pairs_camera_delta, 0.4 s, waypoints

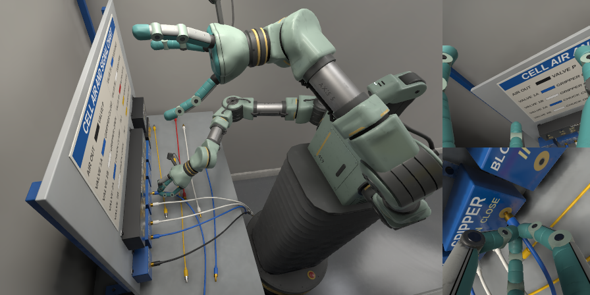R -240 172 904, -77 57 30, 57 38 73, 0, tips 0 -4 144, 8 5 146, -8 4 146. L -104 -135 376, -97 21 -6, -20 -73 65, 142, tips 0 82 147, 71 -41 147, -71 -41 147. Base. Camera 1732, 8 -67 -74

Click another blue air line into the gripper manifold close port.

R: position x=+0 y=+1 z=+1 rotation rx=-1.0 ry=-2.9 rz=+3.5 grip=+20 thumb thumb_x=+0 thumb_y=-13 thumb_z=+3 index index_x=+8 index_y=+4 index_z=+1 middle middle_x=-7 middle_y=+5 middle_z=+0 | L: position x=-1 y=+1 z=+0 rotation rx=+0.1 ry=+0.0 rz=+0.0 | base forward=+0 left=+0 turn_left=+0.0
